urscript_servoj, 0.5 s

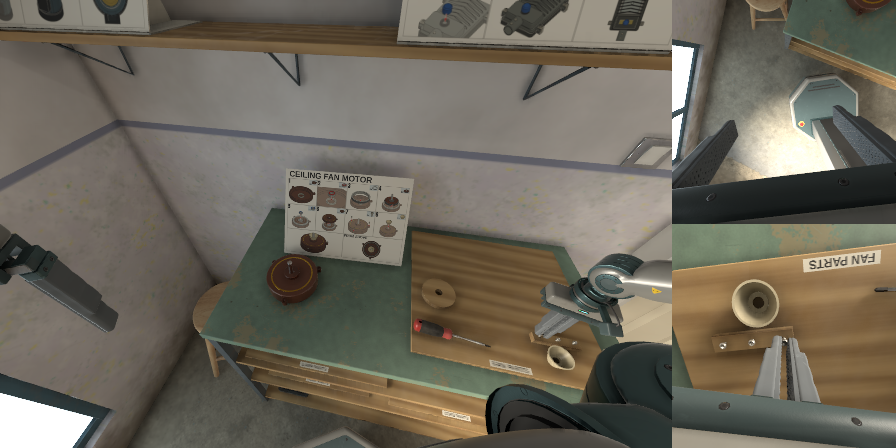R joints 67 105 -111 114 -104 49 -123, 239 -638 911, 0 0 -100, 70 72 0, 8. L joints 102 61 -69 141 -61 104 -96, 356 281 1278, 0 0 -100, 0 -100 0, 128. Torso joints 864. Base. Camera 131 -26 1592, 68 -21 -70, -29 -96 0
servoj([1.1663, 1.8334, -1.9323, 1.9897, -1.8226, 0.8482, -2.1385]) # right
rq_move(239) # right
servoj([1.7818, 1.0714, -1.2119, 2.4637, -1.0718, 1.8197, -1.6676]) # left
rq_move(0) # left
set_torso([0.864])
set_base([0.000, 0.000, 0.0000])

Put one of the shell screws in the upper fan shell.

servoj([1.1915, 1.6744, -1.8120, 2.1682, -1.9203, 1.0470, -1.6422]) # right
rq_move(254) # right
set_base([0.000, 0.000, 0.0003])
